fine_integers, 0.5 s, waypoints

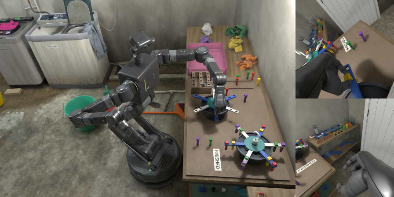R 302 -438 270, 44 48 -76, 75 -66 1, 23, tips 14 20 124, 15 74 125, 7 43 74, -10 41 66, -21 40 60. L 553 40 143, 0 1 -100, -40 92 0, 6, tips 15 -31 124, 15 -60 126, 7 -45 63, -10 -42 56, -22 -41 51. Base. Camera 862 -1132 1352, -44 61 -66, 86 50 -12
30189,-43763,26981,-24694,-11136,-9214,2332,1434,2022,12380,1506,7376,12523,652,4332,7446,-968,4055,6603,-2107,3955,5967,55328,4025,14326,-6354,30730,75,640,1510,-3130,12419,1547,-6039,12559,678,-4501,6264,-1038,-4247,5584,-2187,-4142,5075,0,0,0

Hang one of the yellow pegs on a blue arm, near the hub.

30145,-43755,26969,-24692,-11135,-9220,2367,1444,2009,12382,1505,7354,12522,650,4340,7464,-970,4056,6610,-2177,3963,5920,55328,4025,13126,-6229,30745,-75,0,1508,-3420,12322,1549,-5725,12456,674,-4500,6252,-1061,-4269,5562,-2141,-4143,5065,1,2,-4
